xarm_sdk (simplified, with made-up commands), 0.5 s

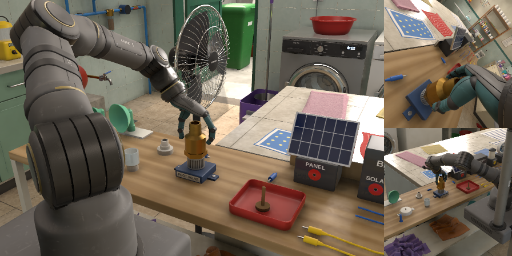R 514 95 107, -1 1 -100, 19 -98 -1, 63, tips 12 2 104, 17 77 106, 3 77 106. Base. Camera -226 -348 494, 79 48 -39, 51 -86 -2
arm.set_servo_cartesian([514.1, 94.6, 106.8, -179.5, 0.3, 10.8])
arm.set_gripper_position(665)
arm.move_thumb(12.5, 1.5, 104.3)
arm.move_index(17.3, 77.5, 105.5)
arm.move_middle(3.5, 76.8, 105.7)
base.move(0.0, 0.0, 0.0)

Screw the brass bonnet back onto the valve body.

arm.set_servo_cartesian([512.7, 95.3, 106.1, -179.3, 0.2, 72.7])
arm.set_gripper_position(650)
arm.move_thumb(12.6, 1.7, 104.4)
arm.move_index(17.4, 76.0, 105.5)
arm.move_middle(3.5, 76.5, 105.7)
base.move(0.1, 0.2, 0.0)
